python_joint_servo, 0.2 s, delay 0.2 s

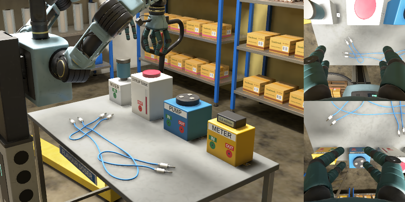R joints -10 134 34 101 -43 97 120, 395 -283 1216, -1 2 -100, -2 100 2, 39, tips 19 -28 131, 19 28 131, -19 28 131, -19 -27 131. L joints 136 18 -112 74 -47 98 -40, 476 80 1209, 0 0 -100, 0 -100 0, 112, tips 19 66 131, 19 -66 131, -19 -66 131, -19 66 131. Torso joints 697. Base. Camera -508 -1514 1568, 55 76 -34, 81 -58 -1
right.servo_j([-0.166, 2.331, 0.586, 1.758, -0.743, 1.689, 2.097])
right.gripper.move(0.039)
right.move_thumb(0.019, -0.028, 0.131)
right.move_index(0.019, 0.028, 0.131)
right.move_middle(-0.019, 0.028, 0.131)
right.move_ring(-0.019, -0.027, 0.131)
left.servo_j([2.368, 0.313, -1.958, 1.283, -0.829, 1.707, -0.699])
left.gripper.move(0.112)
left.move_thumb(0.019, 0.066, 0.131)
left.move_index(0.019, -0.066, 0.131)
left.move_middle(-0.019, -0.066, 0.131)
left.move_ring(-0.019, 0.066, 0.131)
torso.move(0.697)
base.move(0.000, 0.000, 0.000)

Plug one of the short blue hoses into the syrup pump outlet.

right.servo_j([-0.074, 2.226, 0.405, 1.857, -0.505, 1.458, 1.804])
right.move_thumb(0.019, -0.028, 0.130)
right.move_ring(-0.019, -0.028, 0.131)
left.servo_j([2.369, 0.312, -1.957, 1.281, -0.828, 1.709, -0.700])
